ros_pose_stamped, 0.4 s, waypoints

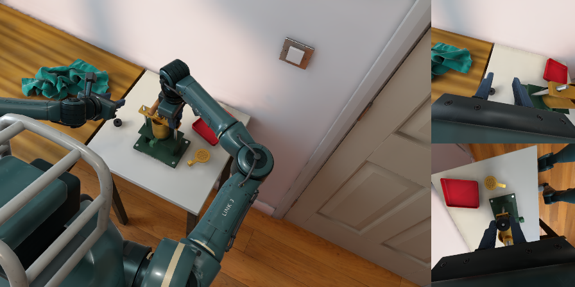R 519 -50 206, 0 0 -100, -99 14 0, 28. L 545 164 170, 76 -10 -65, -13 -99 0, 41. Base. Camera -45 -272 1138, 49 8 -87, 30 -95 9
right_pose: {position: {x: 0.5189, y: -0.0500, z: 0.2057}, orientation: {x: 0.655, y: -0.756, z: -0.001, w: 0.000}}
right_gripper: {position: 0.0282}
left_pose: {position: {x: 0.5454, y: 0.1640, z: 0.1699}, orientation: {x: 0.905, y: -0.060, z: 0.420, w: 0.028}}
left_gripper: {position: 0.0415}
base: {forward: 0.0000, left: 0.0000, turn_left: 0.000}

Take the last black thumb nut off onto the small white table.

right_pose: {position: {x: 0.5185, y: -0.0492, z: 0.2047}, orientation: {x: 0.837, y: -0.547, z: 0.000, w: 0.000}}
right_gripper: {position: 0.0000}
left_pose: {position: {x: 0.5451, y: 0.1647, z: 0.1702}, orientation: {x: 0.905, y: -0.060, z: 0.420, w: 0.028}}
base: {forward: 0.0001, left: -0.0002, turn_left: 0.000}
